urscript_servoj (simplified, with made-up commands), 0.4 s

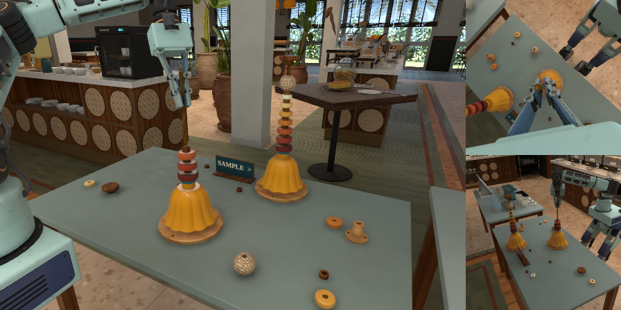R joints -53 66 -103 85 43 100 80, 483 -29 374, -21 -34 -92, -85 52 0, 8. Torso joints 331. Base. Camera -106 -493 524, 81 44 -38, 48 -88 0
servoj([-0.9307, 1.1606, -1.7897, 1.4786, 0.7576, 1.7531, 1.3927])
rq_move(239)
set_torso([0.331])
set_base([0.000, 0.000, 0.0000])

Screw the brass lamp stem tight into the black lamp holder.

servoj([-0.9329, 1.1608, -1.7903, 1.4792, 0.7573, 1.7541, 1.3938])
rq_move(211)
set_base([0.000, 0.000, 0.0001])
